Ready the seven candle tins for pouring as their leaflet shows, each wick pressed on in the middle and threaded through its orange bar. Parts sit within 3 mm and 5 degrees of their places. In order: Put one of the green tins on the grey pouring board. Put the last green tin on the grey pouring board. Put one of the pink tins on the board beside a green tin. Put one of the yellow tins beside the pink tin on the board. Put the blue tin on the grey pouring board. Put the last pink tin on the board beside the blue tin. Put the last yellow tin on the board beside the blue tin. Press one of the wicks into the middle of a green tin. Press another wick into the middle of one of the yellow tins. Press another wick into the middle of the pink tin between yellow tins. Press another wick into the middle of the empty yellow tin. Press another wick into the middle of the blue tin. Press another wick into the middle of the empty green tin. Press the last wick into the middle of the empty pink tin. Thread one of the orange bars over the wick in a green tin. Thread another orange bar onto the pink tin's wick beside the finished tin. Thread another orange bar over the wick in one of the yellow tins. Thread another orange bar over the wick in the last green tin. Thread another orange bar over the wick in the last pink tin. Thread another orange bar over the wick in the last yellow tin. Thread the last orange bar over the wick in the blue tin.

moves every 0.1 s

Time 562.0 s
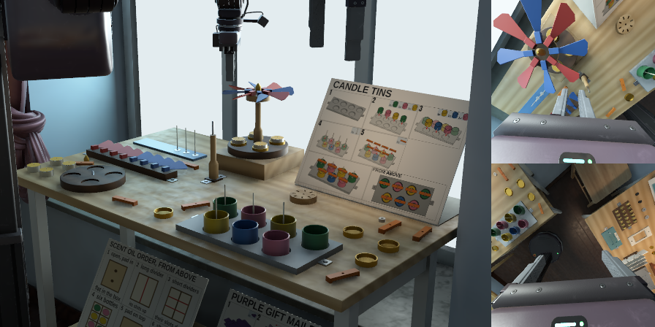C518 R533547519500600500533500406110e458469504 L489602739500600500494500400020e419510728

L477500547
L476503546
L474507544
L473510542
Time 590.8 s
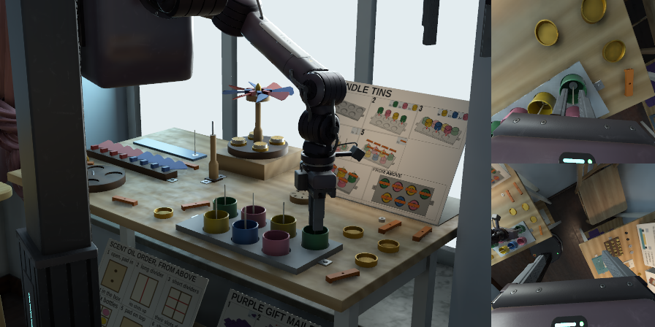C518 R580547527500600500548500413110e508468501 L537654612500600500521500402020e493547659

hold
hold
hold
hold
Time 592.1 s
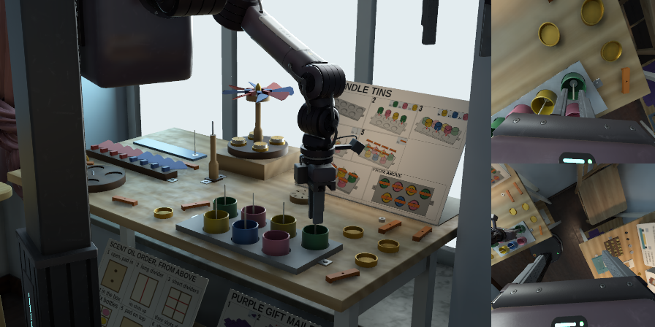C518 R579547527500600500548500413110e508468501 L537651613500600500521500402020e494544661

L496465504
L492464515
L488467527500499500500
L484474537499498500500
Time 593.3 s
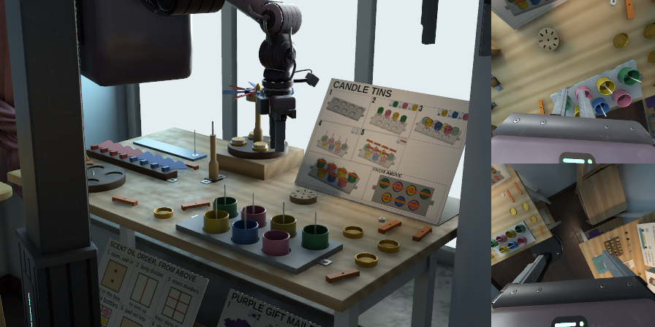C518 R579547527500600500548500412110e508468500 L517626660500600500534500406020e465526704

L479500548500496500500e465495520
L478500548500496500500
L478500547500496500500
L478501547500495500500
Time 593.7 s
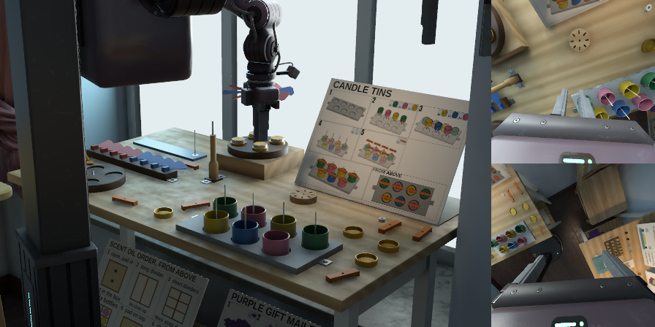C518 R579547527500600500548500413110e508469500 L507626682500600499540499408020e448524712

L478501548501495500500
L478501548501496500500
L478501547500496500500
L477501547500495500500
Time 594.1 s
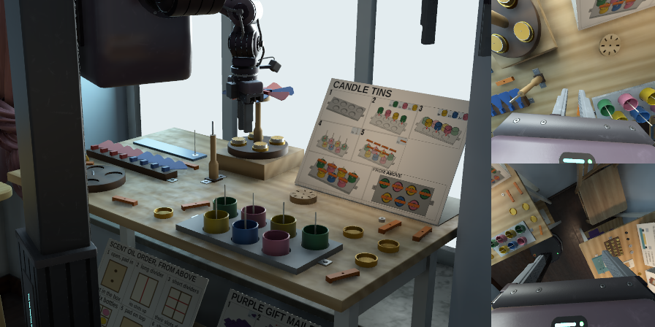C518 R579547527500600500548500413110e508469500 L498627703500600500546500411020e432524716

L476500547500495500500e477497503
L476499547500496500500
L477498546500496500500
L476498546501496500500
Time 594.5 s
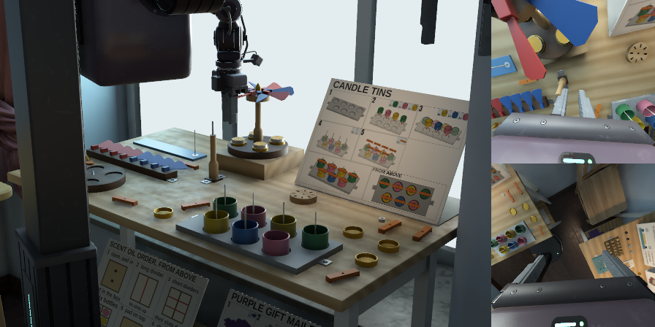C518 R579547528500600500548500412110e508468500 L487627724500600499552499415020e422523716

L476497545501496500500
L476496545500495500500
L476496545500495500500
L475497544501496500500
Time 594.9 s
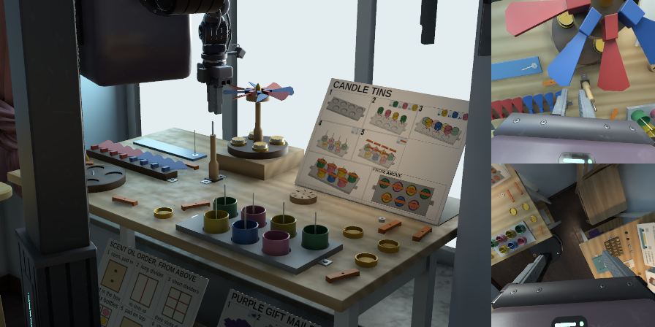C518 R579547528500600500548500413110e508468500 L477625745500600499558499419020e416524716

L475498543501496500500
L475502543500496500500e510500501
L476507542500496500500
L480515537501496500500
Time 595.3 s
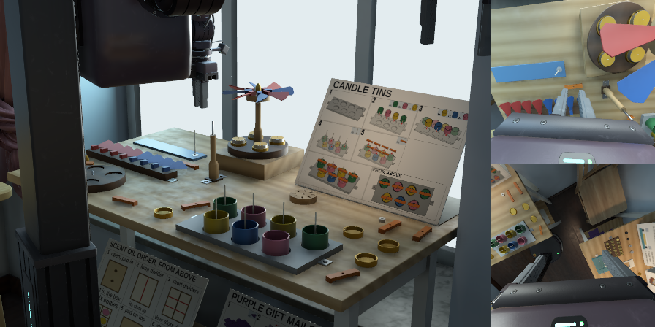C518 R579547528500600500548500413110e508469501 L467626762501600499562499422020e419524716

L483523529501496501500
L489522518501497501500
L495517508
L498509502
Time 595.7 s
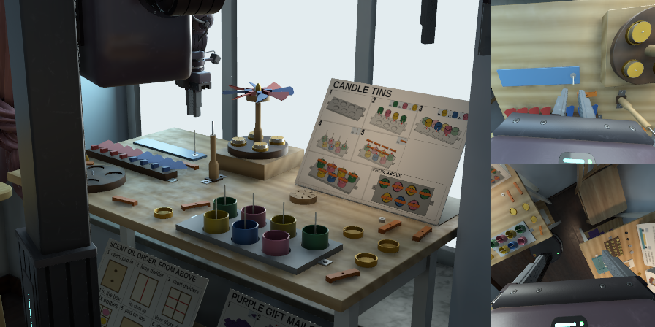C518 R579547528500600500548500413110e508469501 L461636774500600500566500425020e427531716

hold
hold
hold
hold
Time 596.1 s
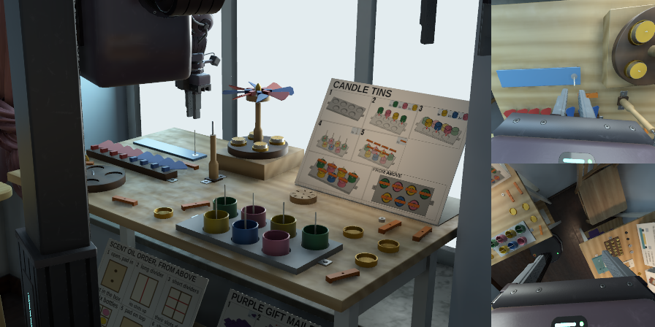C518 R579547528500600500548500412110e508469500 L461637774500600500566500425020e428531716

hold
L500499498
L500499497
L500499497500499500500
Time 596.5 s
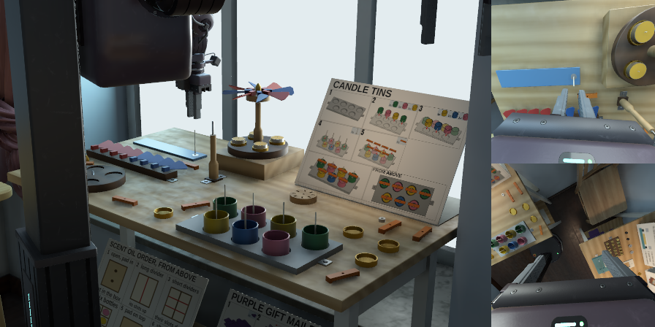C518 R579547528500600500548500413110e508469501 L461637773500600500566500425020e427531716

hold
hold
hold
L499510499
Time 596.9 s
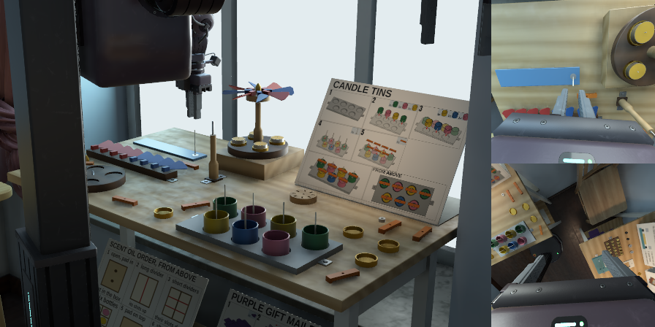C518 R579547528500600500548500413110e508469501 L461638773500600500567500426020e428531716

L500522499500500499500
L500528499
L500528499
L499523499
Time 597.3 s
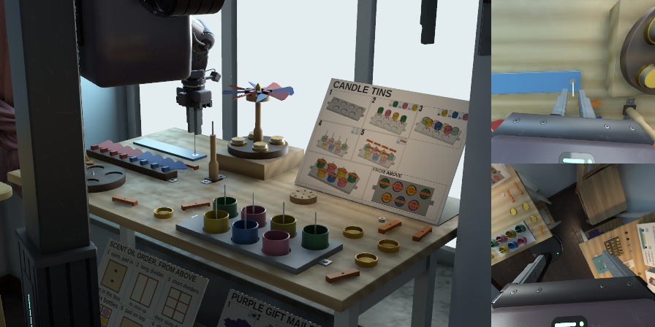C518 R579547528500600500548500413110e508469501 L461650773500600499567499426020e434539714

L499515499
L499507498
hold
hold
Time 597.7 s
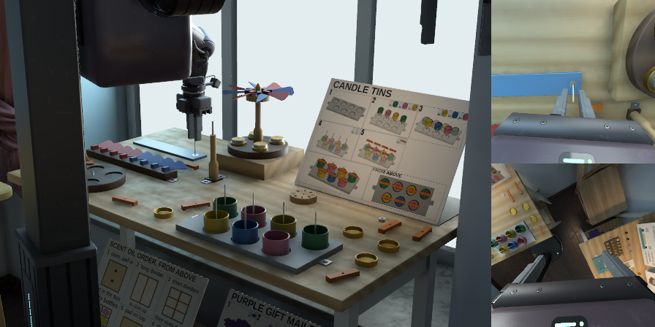C518 R579547528500600500548500413110e508469500 L461653773500600500567500426020e436543713

L499498499500500500480
hold
hold
hold
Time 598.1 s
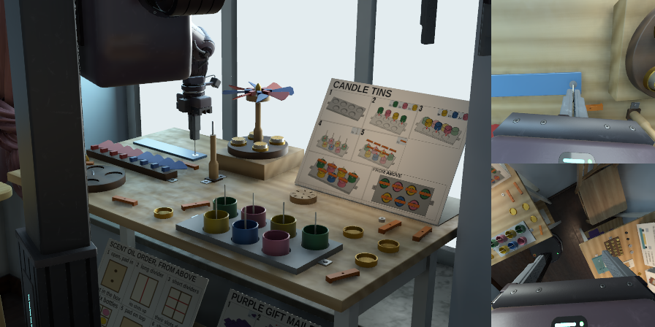C518 R579547528500600500548500413110e508469500 L461653773500600500567500426002e436543713

hold
hold
hold
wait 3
L499498498
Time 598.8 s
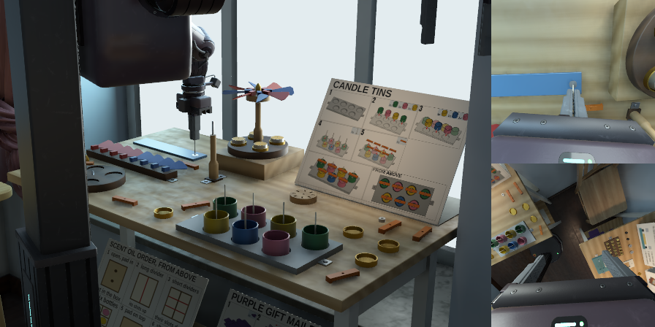C518 R579547528500600500548500413110e508469500 L461653773500600500567500426002e436543713

hold
hold
hold
L499488498
L500476498
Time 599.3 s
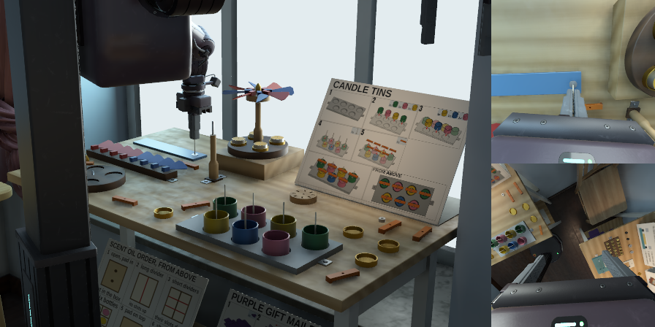C518 R579547528500600500548500413110e508469500 L461651773500600500567500426002e435541713

L499463499
L500453498
L502448497
L505447497
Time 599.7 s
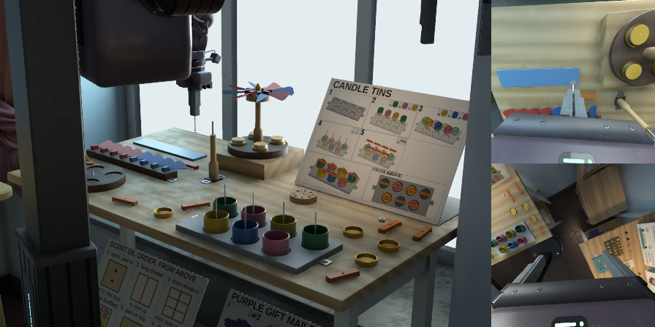C518 R579547528500600500548500413110e508469500 L462632773501600500567500426002e425529716

L507447498
L510447497
L515448496e507478499
L519451494
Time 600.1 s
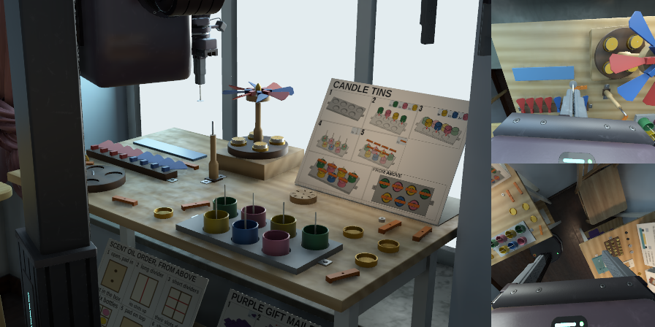C518 R579547528500600500548500413110e508469501 L467609773501600500567499426002e423519716

L525455491
L531462486
L536472481
L540481476
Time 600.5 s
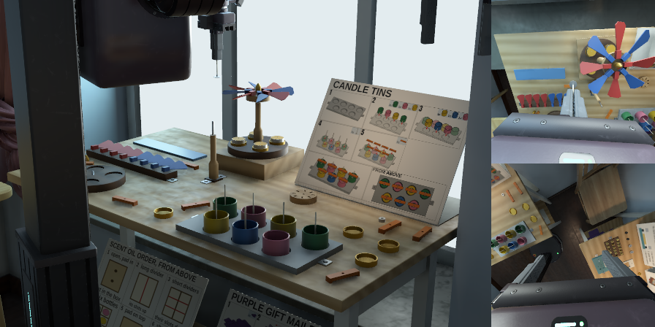C518 R579547528500600500548500413110e508469501 L481593767500600500567500426002e430512715

L540489469e521490496
L537495463e517489496
L532498459e513489496
L528499455e510493497
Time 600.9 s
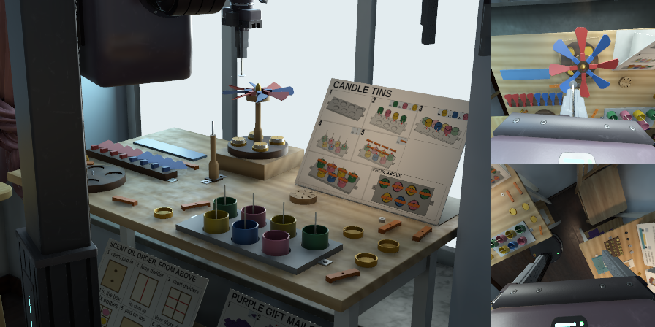C518 R579547528500600500548500412110e508468500 L498590752500600500567500426002e436508714

L525499453e508498498
L522500452e510495497
L519501451e511490495
L516502450
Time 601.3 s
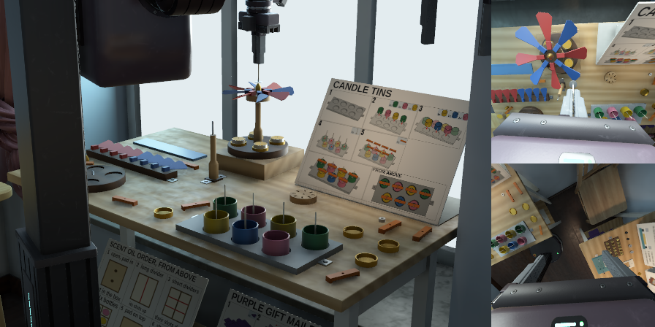C518 R579547528500600500548500413110e508469500 L508590731500600500567500426002e438505712

L514503449
L512503448
L511504448e517498495
L510506449e520492492
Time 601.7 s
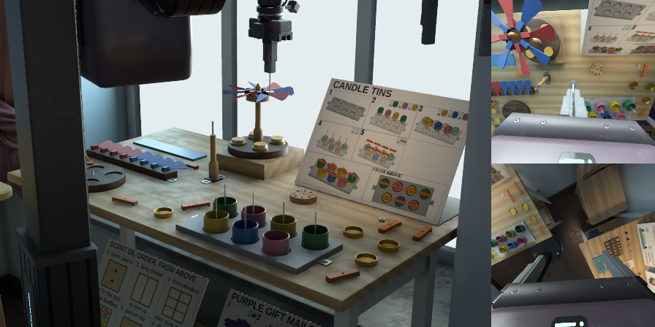C518 R579547528500600500548500413110e508469501 L515592708500600500567500426002e443504711

L508507449e521493491
L506508448e521498492
L505509448
L504511449
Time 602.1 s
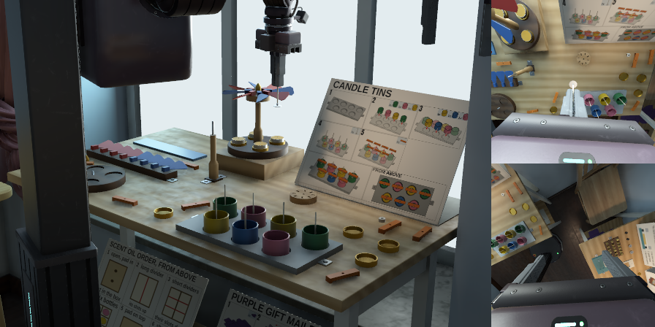C518 R579547527500600500548500412110e508468500 L519596685500600500567500426002e452503708

L503513450
L502515450
L500517450
L499519451e530508482
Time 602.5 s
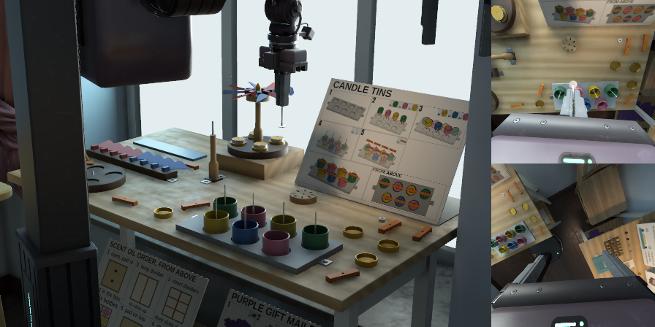C518 R579547527500600500548500413110e508469500 L521603662500600500567500426002e464506702

L498521452
L498522453
L497524454
L496525455
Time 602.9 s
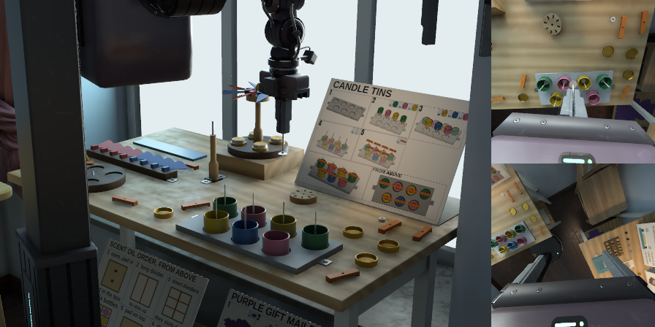C518 R579547527500600500548500412110e508469501 L520613641500600500567500426002e478512693

L495526456
L494528456
L494529457
L493530459
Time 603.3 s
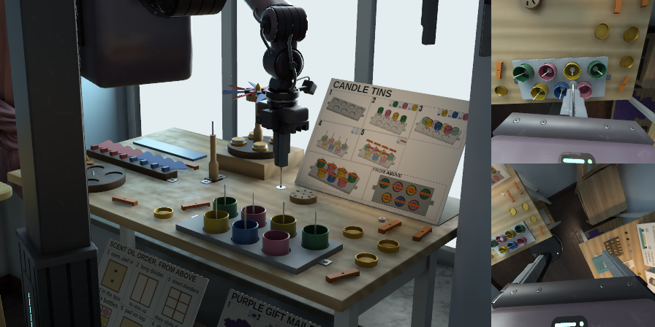C518 R579547527500600500548500413110e508468501 L519626621500600500567500426002e489523679

L493530462
L494528466
L495523476
L496516486
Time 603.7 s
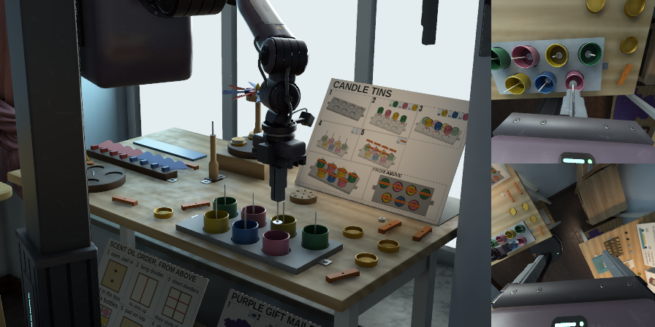C518 R579547527500600500548500412110e508468501 L517638606500600500567500426002e494533667

L497508494
hold
hold
hold
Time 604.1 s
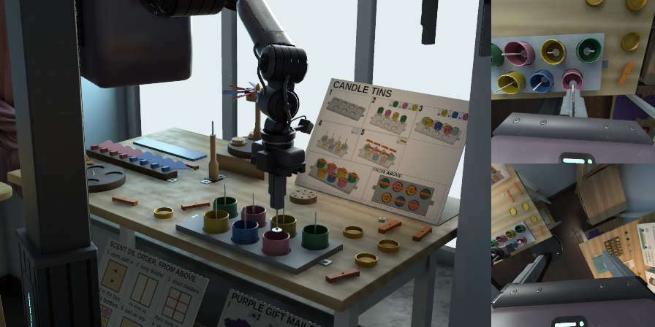C518 R579547527500600500548500413110e508468501 L516641605500600500567500426002e494535665

hold
hold
L498499501
L498500502
hold
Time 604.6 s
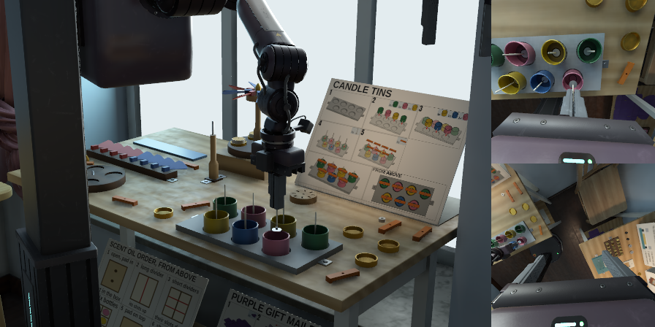C518 R579547527500600500548500412110e508468501 L516641605500600500567500426002e494535665

hold
hold
L498507500
L498514500
L498518500
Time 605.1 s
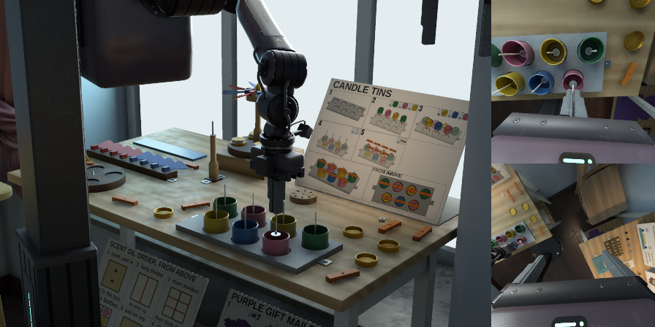C518 R579547527500600500548500413110e508468501 L516644605500600500567500426002e494537665

L498520501
L498518500
L499513500
L499509501
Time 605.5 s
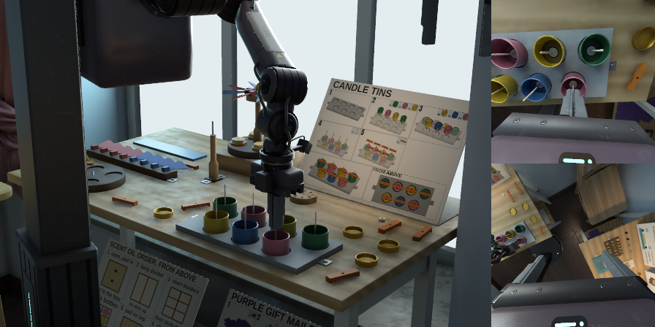C518 R579547527500600500548500412110e508468501 L516652605500600500567500426002e494541663

L499507500
L499504500
L499504501500500500518
hold
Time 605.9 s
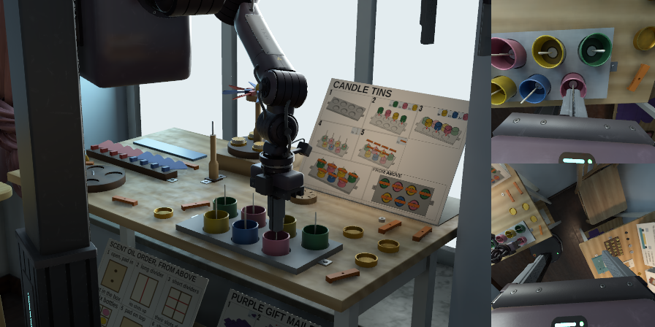C518 R579547527500600500548500413110e508468501 L516653605500600500567500426002e494542662

hold
hold
L498500500
hold
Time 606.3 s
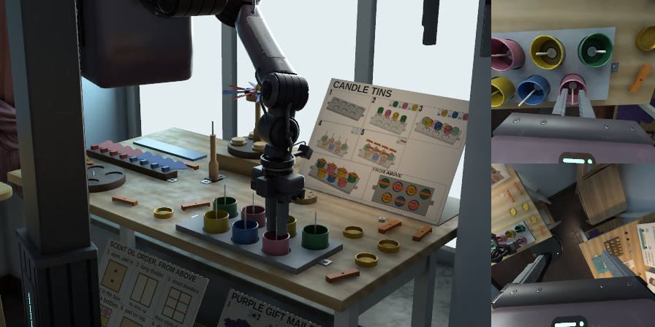C518 R580547527500600500548500413110e508468501 L516654605500600500567500426020e494543662

hold
hold
hold
hold
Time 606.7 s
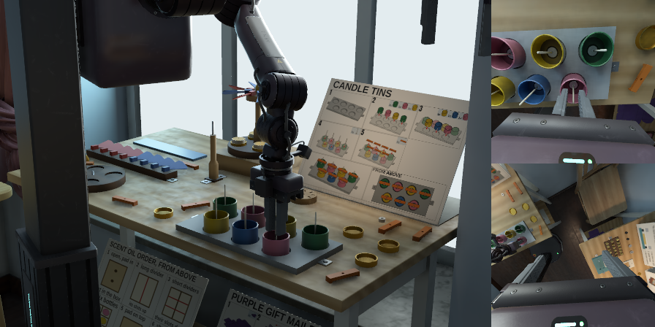C518 R579547527500600500548500412110e508468501 L516654605500600500567500426020e494543662

L499488500
L499477501
L499473501
L497473504500500500540
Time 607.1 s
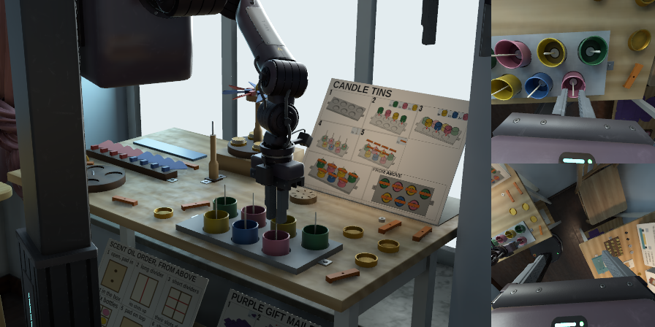C518 R579547527500600500548500413110e508468501 L516646605500600500567500426020e494538665

L495473514500499500540
L493476528500498500540
L490485541500497500540
L487494549500497500540e480486540
